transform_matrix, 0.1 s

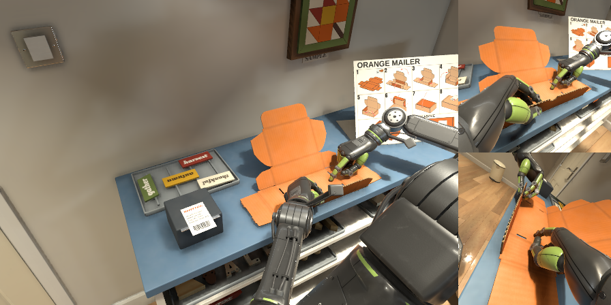R 456 -110 -4, -2 22 -98, 19 96 21, 0, tips 33 78 94, 28 109 122, 6 40 64, -10 37 59, -22 37 55. L 380 65 45, 5 -72 -70, -96 16 -23, 0, tips 15 -41 125, 25 -53 125, 3 -52 124, -13 -50 121, -27 -50 110. Base. Camera -55 514 620, 75 -33 -58, -42 -90 -4
right matrix: -0.982 0.188 -0.017 0.456 0.180 0.959 0.219 -0.110 0.058 0.212 -0.976 -0.004; gripper: 0.000; thumb: 0.033 0.078 0.094; index: 0.028 0.109 0.122; middle: 0.006 0.040 0.064; ring: -0.010 0.037 0.059; little: -0.022 0.037 0.055
left matrix: -0.278 -0.959 0.047 0.380 -0.680 0.162 -0.715 0.065 0.678 -0.231 -0.697 0.045; gripper: 0.000; thumb: 0.015 -0.041 0.125; index: 0.025 -0.053 0.125; middle: 0.003 -0.052 0.124; ring: -0.013 -0.050 0.121; little: -0.027 -0.050 0.110
base: 0.000 0.000 0.000

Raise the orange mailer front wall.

right matrix: -0.981 0.191 -0.024 0.455 0.184 0.967 0.177 -0.112 0.057 0.169 -0.984 -0.013; index: 0.026 0.099 0.126; middle: 0.005 0.040 0.064; ring: -0.010 0.037 0.058; little: -0.022 0.037 0.054
left matrix: -0.385 -0.907 0.172 0.373 -0.681 0.153 -0.716 0.064 0.623 -0.393 -0.676 0.040; thumb: 0.018 -0.075 0.106; index: 0.020 -0.039 0.120; middle: 0.004 -0.048 0.122; ring: -0.011 -0.044 0.118; little: -0.027 -0.051 0.110
